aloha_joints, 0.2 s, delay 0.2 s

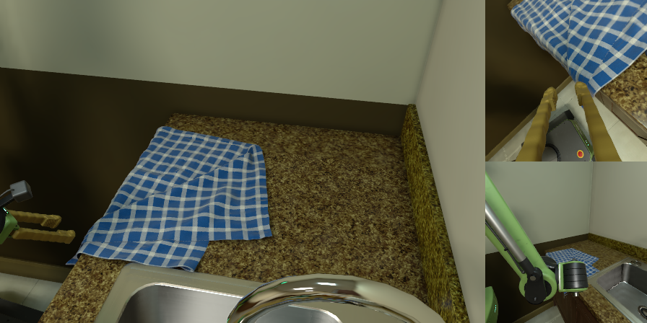R joints 21 21 156 43 98 -80, 508 9 949, 10 68 -72, 89 -38 -24, 30. Torso joints 269. Camera 1025 -463 1555, -24 77 -59, 95 30 0
[0.364, 0.368, 2.731, 0.758, 1.707, -1.389, 0.31, 0.269]

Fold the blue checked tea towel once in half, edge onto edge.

[0.401, 0.267, 2.605, 0.753, 1.733, -1.415, 0.36, 0.269]
